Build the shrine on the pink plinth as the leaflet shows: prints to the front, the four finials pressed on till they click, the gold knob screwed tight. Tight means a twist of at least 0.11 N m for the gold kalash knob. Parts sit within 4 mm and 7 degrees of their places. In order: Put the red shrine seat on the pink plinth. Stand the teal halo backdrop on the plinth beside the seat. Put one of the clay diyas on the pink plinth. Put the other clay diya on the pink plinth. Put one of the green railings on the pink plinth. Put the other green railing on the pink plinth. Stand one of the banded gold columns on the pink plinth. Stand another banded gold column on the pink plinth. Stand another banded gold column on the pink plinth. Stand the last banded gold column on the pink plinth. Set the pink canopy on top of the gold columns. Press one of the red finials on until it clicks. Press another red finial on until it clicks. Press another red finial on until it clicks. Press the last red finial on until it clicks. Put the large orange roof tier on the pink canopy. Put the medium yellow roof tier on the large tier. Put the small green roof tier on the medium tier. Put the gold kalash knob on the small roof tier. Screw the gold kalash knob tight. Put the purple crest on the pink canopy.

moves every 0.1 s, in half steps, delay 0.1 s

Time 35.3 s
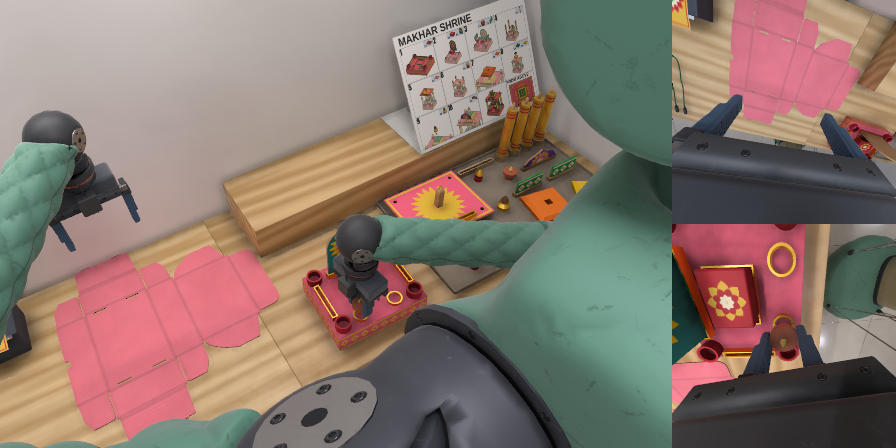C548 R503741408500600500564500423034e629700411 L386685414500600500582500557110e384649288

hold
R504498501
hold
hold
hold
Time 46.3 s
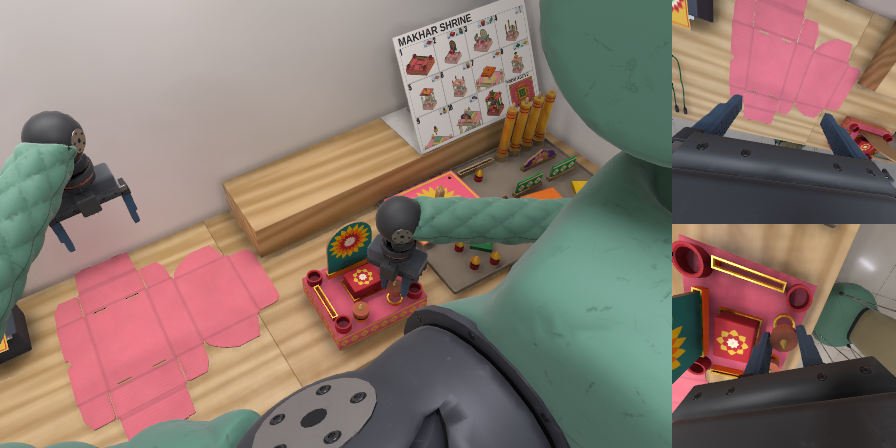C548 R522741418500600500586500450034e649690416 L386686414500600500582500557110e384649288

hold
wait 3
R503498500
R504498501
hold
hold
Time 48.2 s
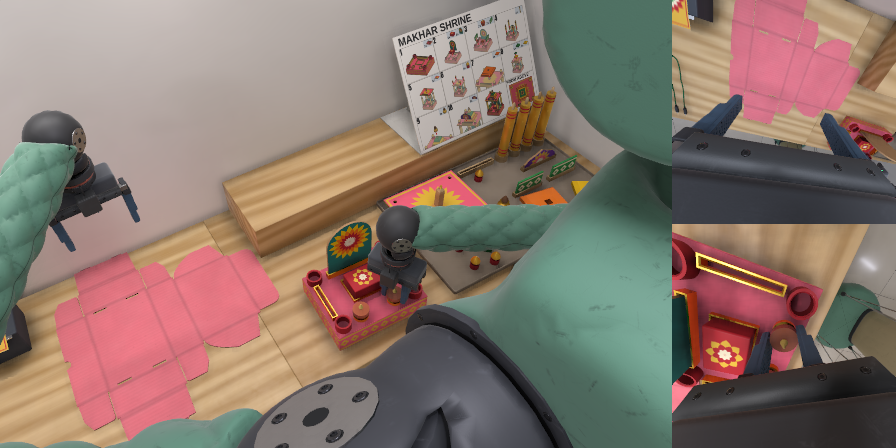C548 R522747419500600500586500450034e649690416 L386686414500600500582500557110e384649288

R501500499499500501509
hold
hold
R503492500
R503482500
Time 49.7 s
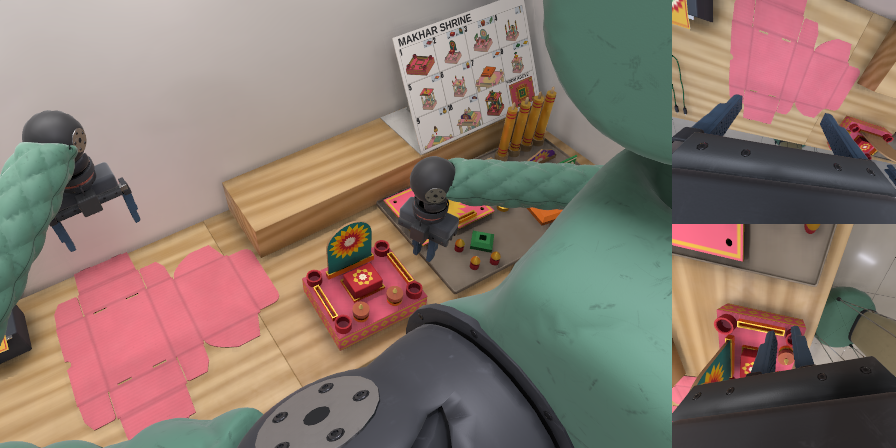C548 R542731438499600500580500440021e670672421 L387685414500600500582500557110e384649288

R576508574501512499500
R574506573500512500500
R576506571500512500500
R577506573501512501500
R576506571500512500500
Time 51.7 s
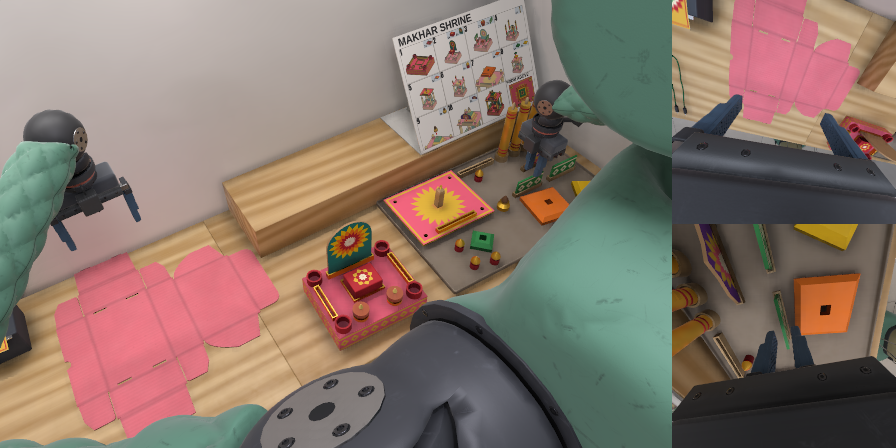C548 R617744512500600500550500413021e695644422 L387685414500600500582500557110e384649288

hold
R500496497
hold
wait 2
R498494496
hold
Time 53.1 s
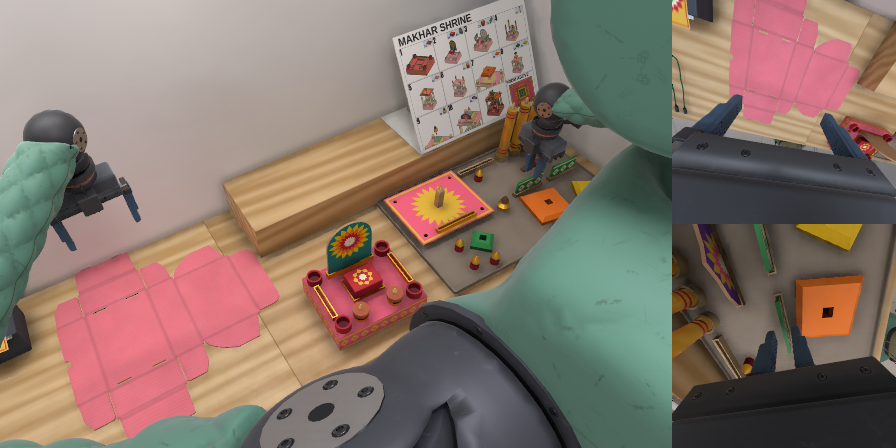C548 R617745512500600500549500413021e695644421 L387685414500600500582500557110e384649288

R500536497e475534504
R501530496e478526507
R498516496
R500506497
hold
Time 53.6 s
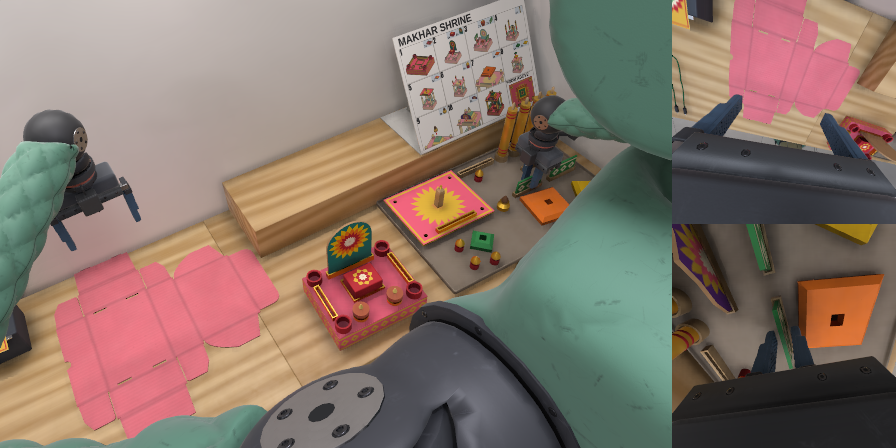C548 R617754512499600500549500413021e692649421 L387685414500600500582500557110e384649288

hold
R500494497500500500479
R500496497
hold
hold
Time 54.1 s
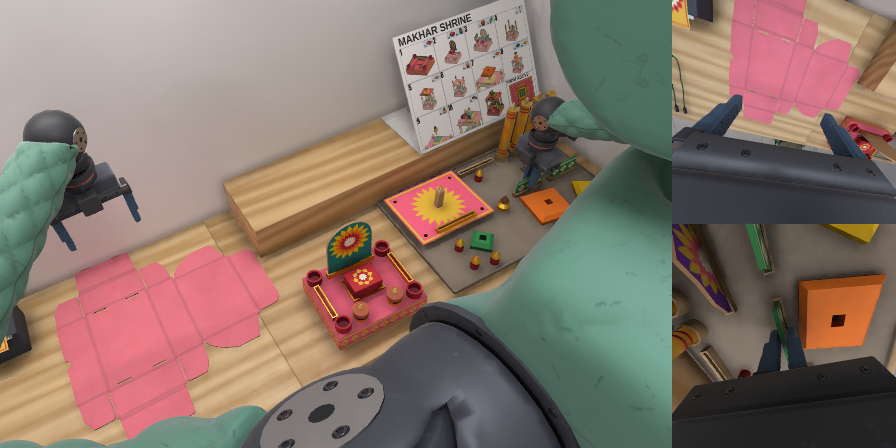C548 R617754512499600500549500413004e692649421 L387685414500600500582500557110e384649288

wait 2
R500494497
R500490497
R500482497
R500468497
R498454496
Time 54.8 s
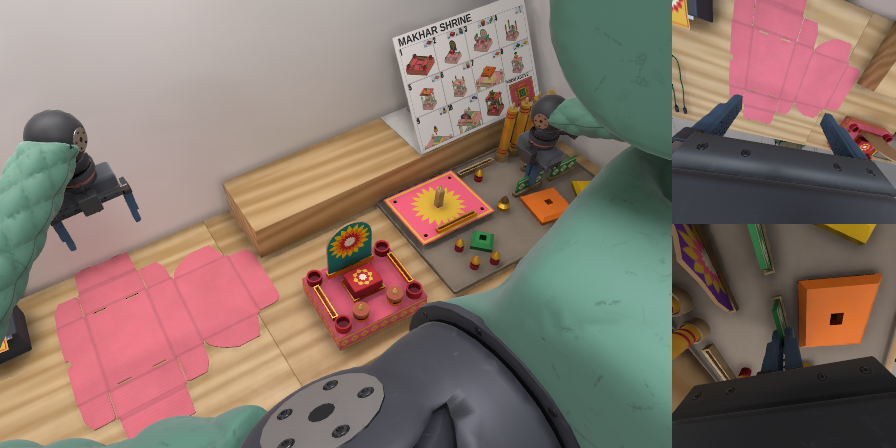C548 R617751512499600500549500413004e693647421 L387685414500600500582500557110e384649288

R488434484500496500500
R476422470500490500500
R455428451500482500500
R437444438500476500500
R427462429500474500500
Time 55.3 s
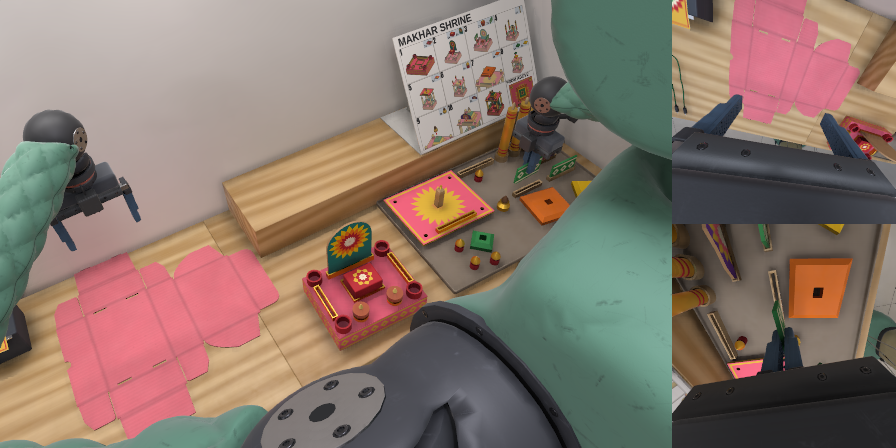C548 R609736504499600500558501418004e697639422 L387685414500600500582500557110e384649288

R423474427500472500500
R421486426499470499500
R423490430500472500500
R421492429499472501500
R417492428499472501500e460546512
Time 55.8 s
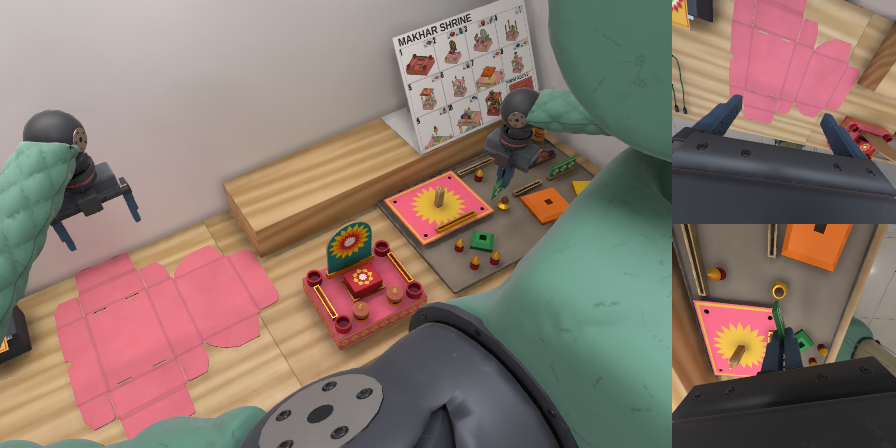C548 R586731484499600500579500438004e694644423 L387685414500600500582500557110e384649288

R416492429500472500500
R419492429500472500500
R414492428500470500500
R416492432500472500500
R416494432500472500500
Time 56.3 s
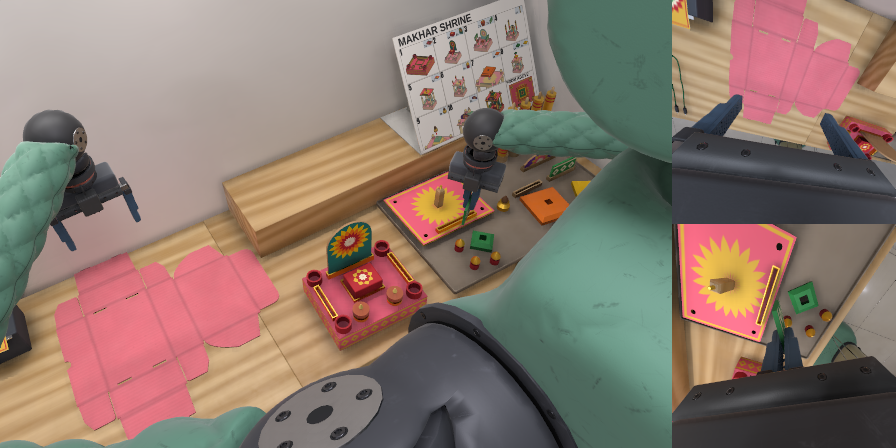C548 R563730465500600500592500462004e682656425 L387685414500600500582500557110e384649288

R413492432500470500500
R413492435500470500500
R410492435500470500500e419550518
R412492436500472500500
R412492436499472501500
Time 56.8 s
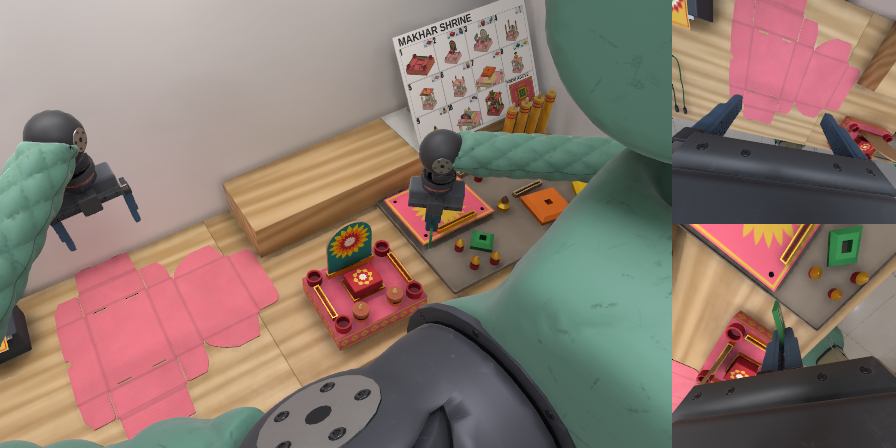C548 R539728448500600500599500488004e664669428 L386685414500600500582500557110e384649288

R409494437499470501500
R411494441500470500500
R409494439500472500500
R412492445500474500500e400532512
R412494445500472500500e399526513
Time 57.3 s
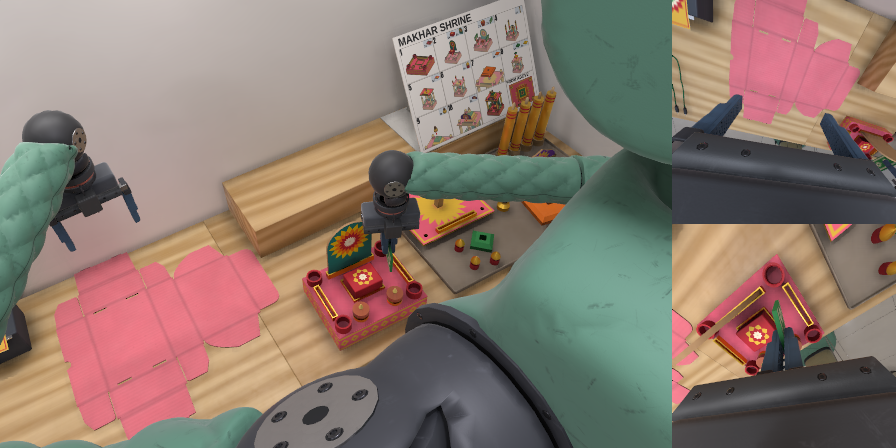C548 R516727434500600499599500513004e645679430 L386686414500600500582500557110e384649288

R412498445500470500500e397524509
R410504445499470501500e394524504
R411510449499472501500
R421522456501474501500
R437534465501478501500
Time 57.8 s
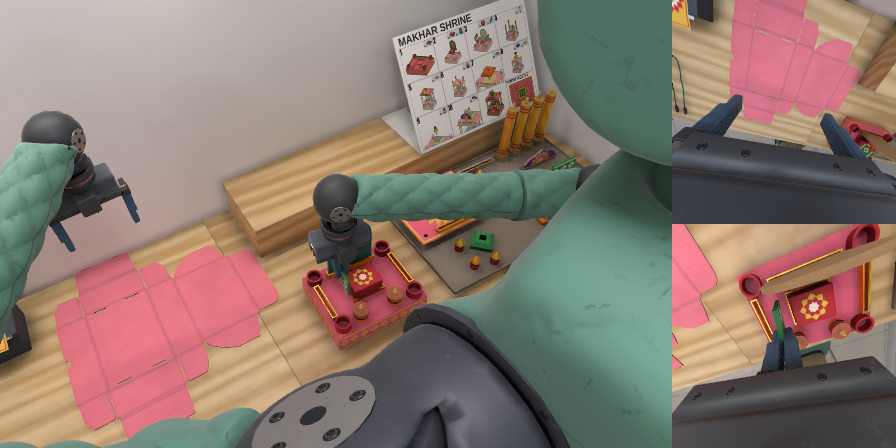C548 R490730419500600499591500541004e615686431 L386686414500600500582500557110e384649288

R462534476
R487526491499496501500
R500514497
hold
hold
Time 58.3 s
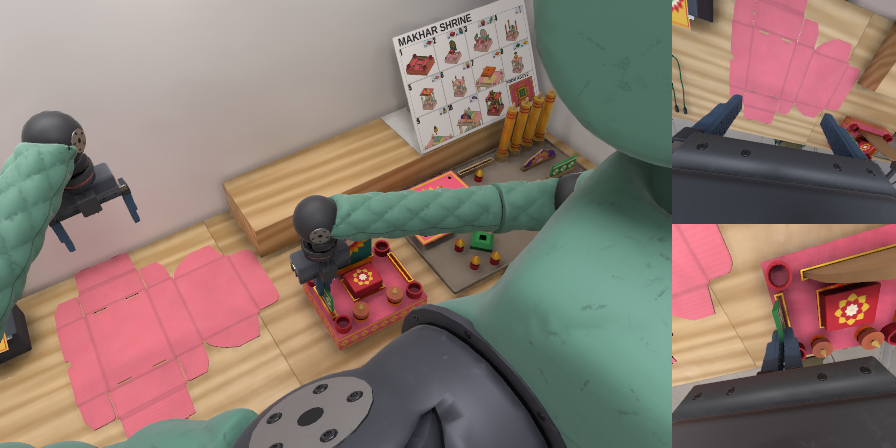C548 R484736415500600499588501547004e610689429 L386685414500600500582500557110e384649288

hold
hold
hold
hold
R504498501
hold
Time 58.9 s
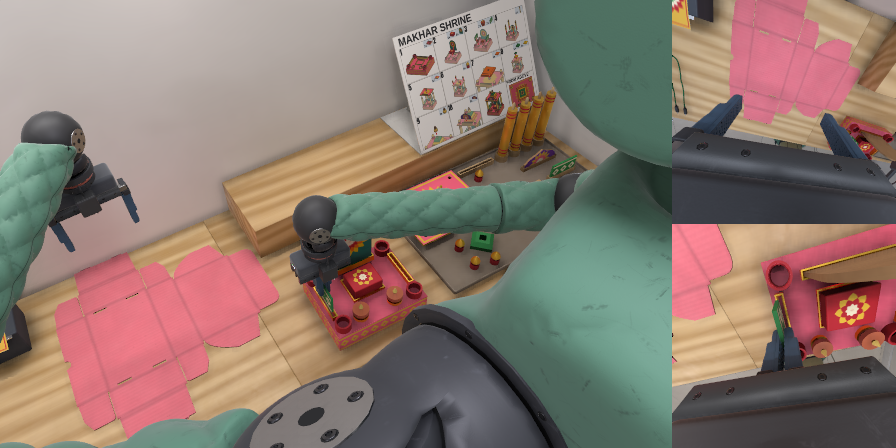C548 R484736416500600499588501547004e610689429 L386686414500600500582500557110e384649288

hold
hold
R504504498501498499500
R506510500
R506514500501498501500
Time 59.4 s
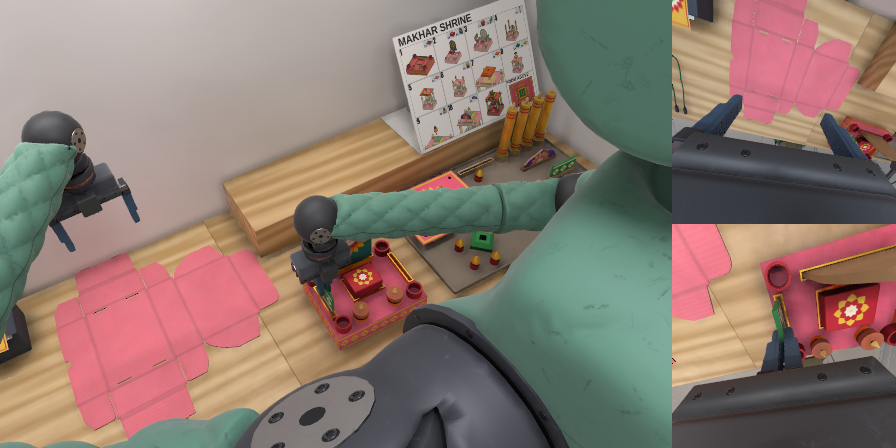C548 R485738416501600499588500547004e610689429 L386686414500600500582500557110e384649288

R504516498
R503516500
R501514499
R504514498
R504512498
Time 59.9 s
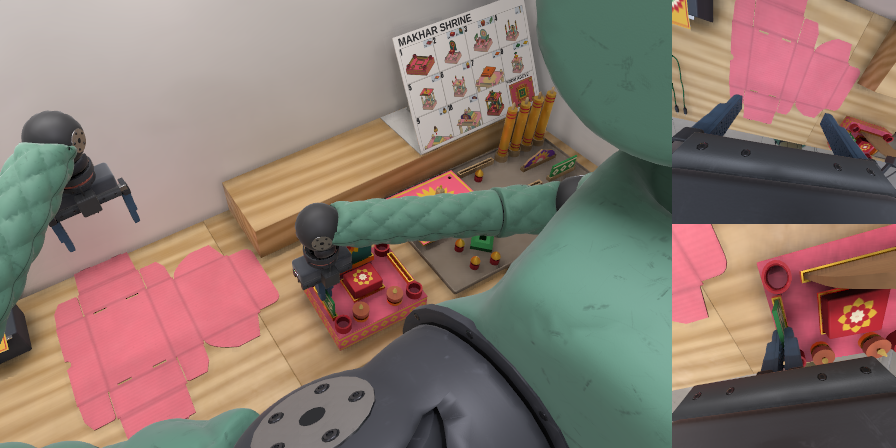C548 R485742416500600500588500548004e611690428 L386686414500600500582500557110e384649288

R503506500
hold
hold
R503500500500500500514
R503500500500500500513
hold
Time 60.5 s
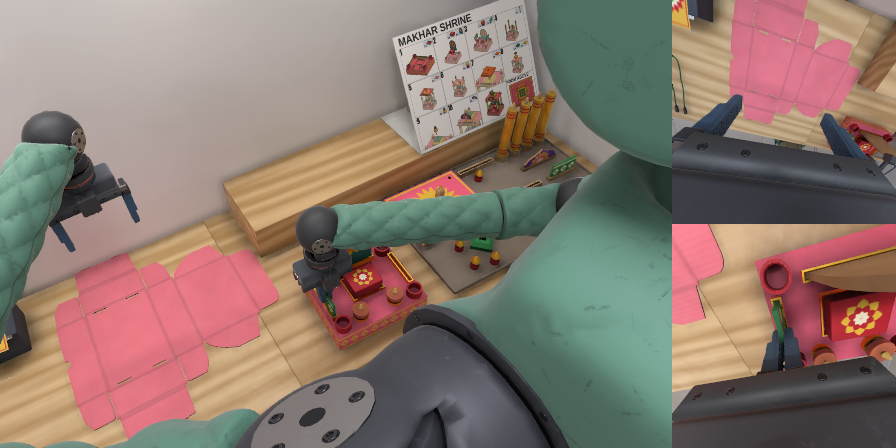C548 R485743416500600499588500548008e611690428 L386686414500600500582500557110e384649288

hold
R501492499
R501484499
R503472500e489490512
R504458498e488486516
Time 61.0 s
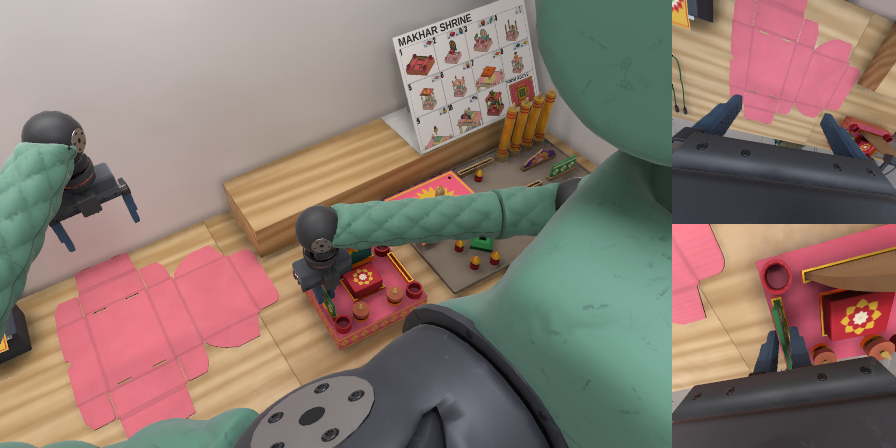C548 R485742416500600500588500548017e611689429 L386686414500600500582500557110e383649288

R513442506500502500500
R529428518500508500500
R553436537500514500504
R575460552500520500500
R589482559500526500500
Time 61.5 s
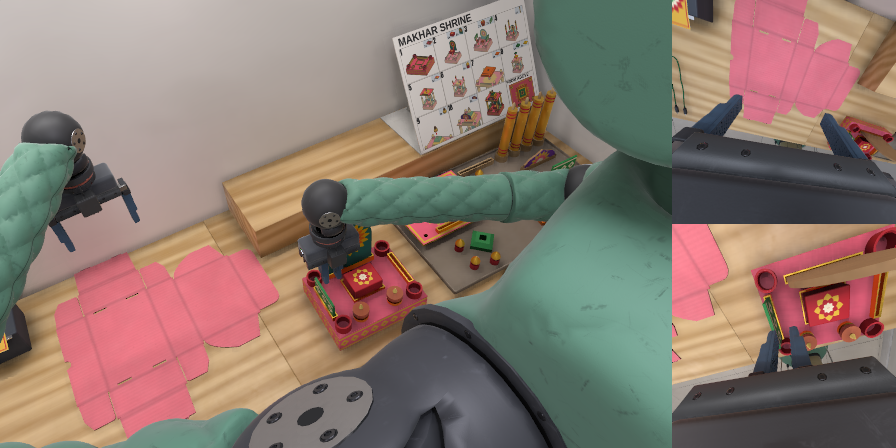C548 R490728420500600500590500543019e616685432 L386686414500600500582500557110e384649288

R589496559500528500500e581476506
R589504559500526500500
R589506562500524500500
R589508562500522500500
R591506564501524499500
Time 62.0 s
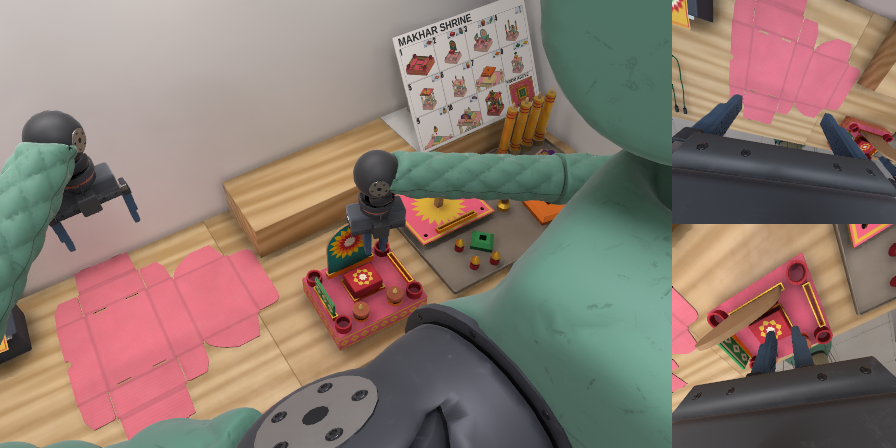C548 R514727436500600500598500521021e641678433 L386685414500600500582500557110e383649288

R591506561501524499500
R591508561500524500500e569462495
R592508562500526500500e568458497
R592506562500526500500
R588506558500524500500
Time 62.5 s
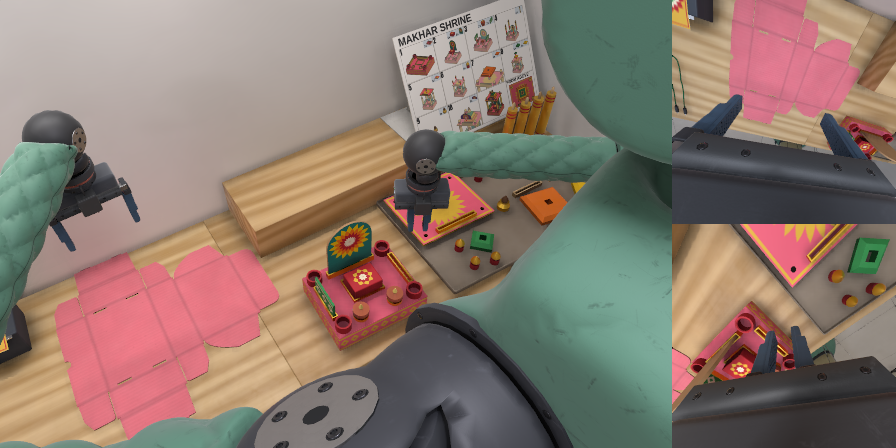C548 R539729454500600500600500497021e664667431 L386685414500600500582500557110e383649288

R588506561501524499500
R591508564501526499500
R586506559500524500500
R589506559500524500500
R589506559500526500500e537460495
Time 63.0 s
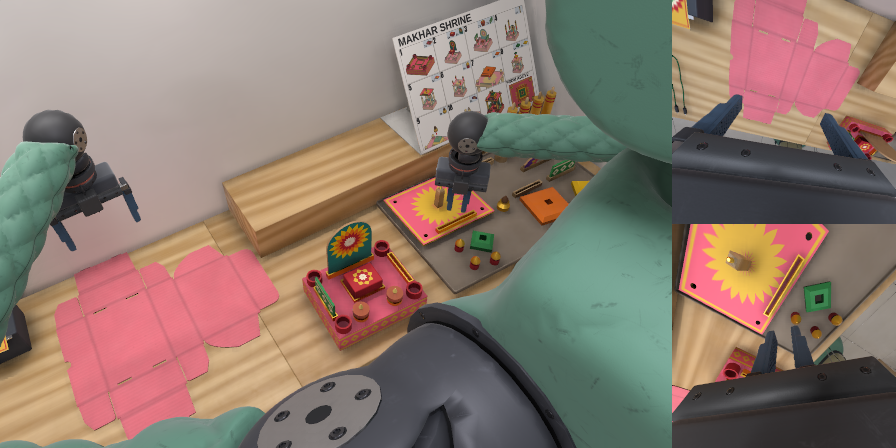C548 R565732472500600500596500472021e683653427 L387685414500600500582500557110e384649288

R589506559501526499500
R589506559501524499500
R586506559501524501500
R589504562501526501500
R588504558501524499500
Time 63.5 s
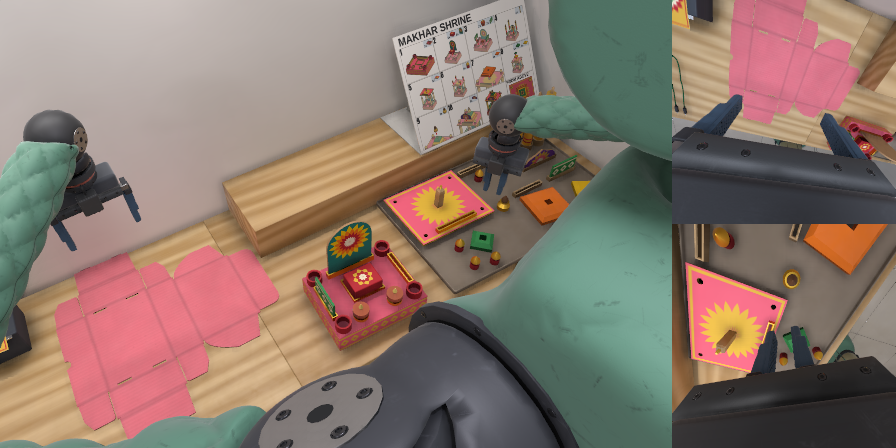C548 R590735489500600500587500450021e694641424 L387685414500600500582500557110e384649288

R589506559501524499500
R586504559500526500500
R588504558500526500500
R589506559501524499500
R591506561501522499500
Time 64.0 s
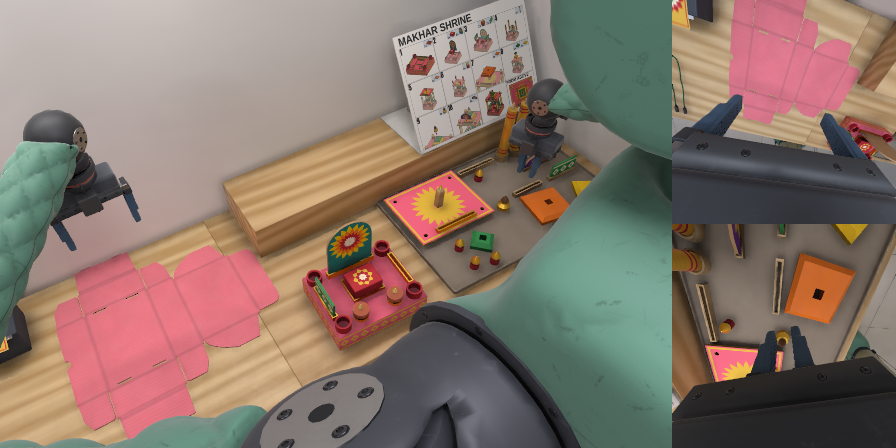C548 R611737504500600499574500433021e698636423 L387685414500600500582500557110e384649288

R586504557501522499500e495502506
R582504555501524499500e490506508
R578508554501524499500
R573514547500522500500
R557518535501516501500
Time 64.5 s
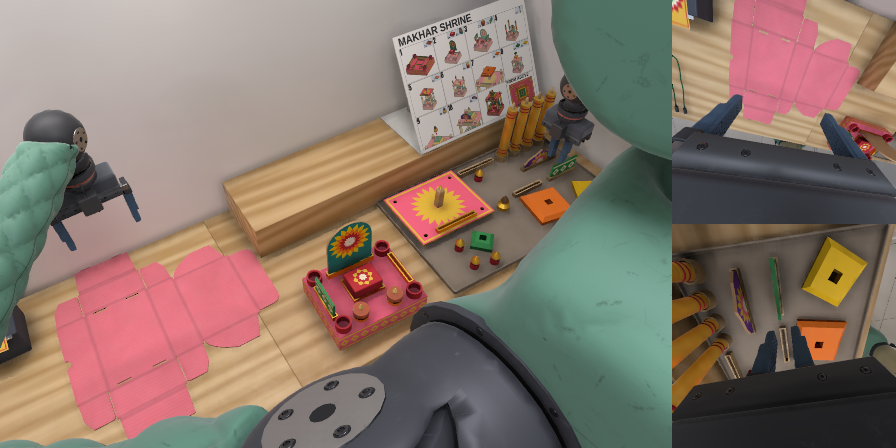C548 R637740522501600499555499417021e698634423 L387685414500600500582500557110e383649288

R534520520503510500500
R513514506501504499500
R503504500
hold
hold
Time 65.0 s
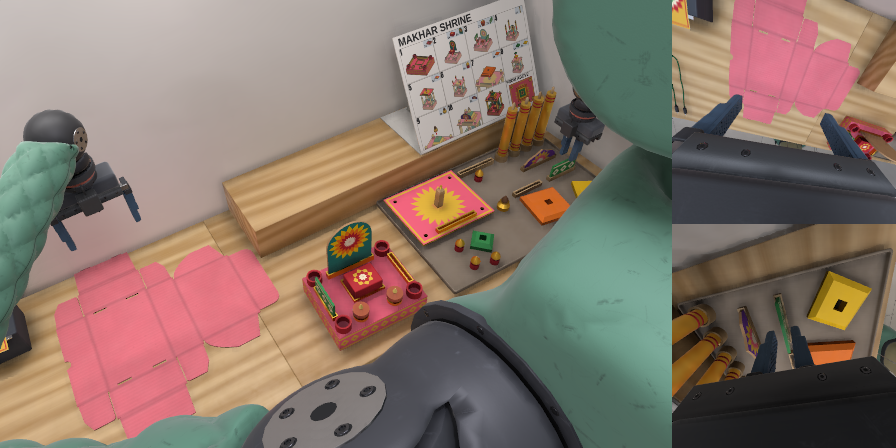C548 R643745527500600500550499413021e697637423 L387685414500600500582500557110e383649288

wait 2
R500494497
R498494496
hold
R498496496
hold
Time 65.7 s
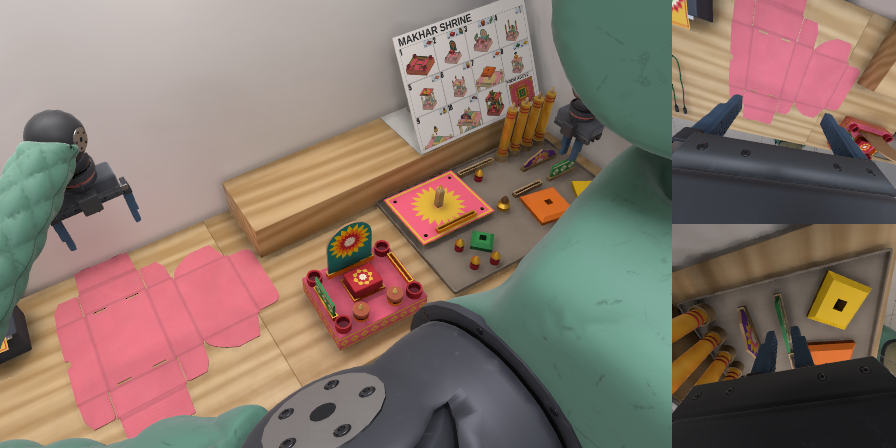C548 R643744527500600500550500413021e697637423 L387685414500600500582500557110e383649288

hold
R500506497
R497520497501502501500
R497532497
R501538499
R500530497
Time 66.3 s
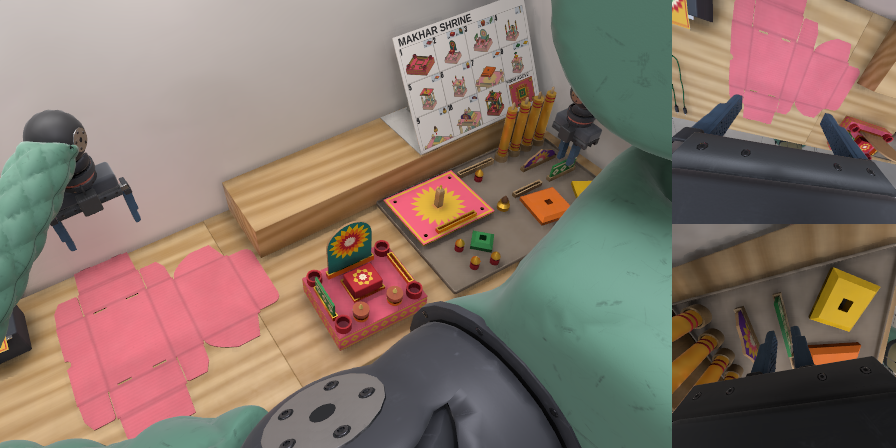C548 R643750527500600500549500413021e695642423 L387685414500600500582500557110e383649288

R501518496
hold
R501498496
R500496497500500500479
hold
